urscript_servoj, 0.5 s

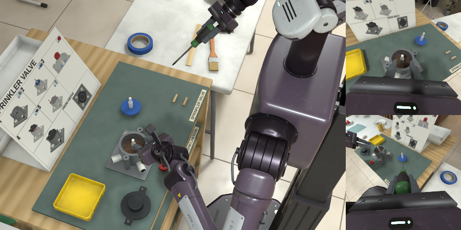R joints 120 124 -119 127 -58 17 -127, 384 -340 271, 54 55 -64, 71 -70 -1, 29. L joints -2 47 -39 125 -8 -42 -137, 447 76 146, 67 -39 -63, -51 -86 0, 35. Torso joints 818. Base. Camera 91 801 1434, 19 -55 -81, -94 -35 1
servoj([2.0939, 2.1667, -2.0749, 2.2117, -1.0138, 0.2921, -2.2157]) # right
rq_move(188) # right
servoj([-0.0369, 0.8209, -0.6869, 2.1861, -0.1451, -0.7348, -2.3867]) # left
rq_move(174) # left
set_torso([0.818])
set_base([0.000, 0.000, 0.0000])

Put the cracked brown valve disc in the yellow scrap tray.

servoj([2.0937, 2.1677, -2.0742, 2.2119, -1.0138, 0.2932, -2.2162]) # right
rq_move(254) # right
servoj([-0.0184, 0.8045, -0.6830, 2.1844, -0.1576, -0.7637, -2.3732]) # left
set_base([0.000, 0.000, 0.0001])
